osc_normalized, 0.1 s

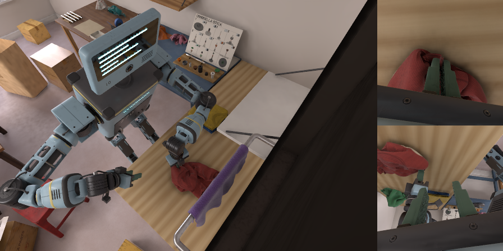R 367 -237 975, -2 63 -77, -93 -29 -21, 40. L 432 -27 805, 1 0 -100, 31 95 0, 4. Base. Camera 813 -345 1854, -39 43 -81, 77 63 -4

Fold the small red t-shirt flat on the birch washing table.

[0.000, 0.000, 0.000, 0.000, 0.000, 0.000, 0.27, -0.009, 0.010, 0.033, 0.000, 0.000, -0.015, 0.97, 0.000, 0.000, 0.000]
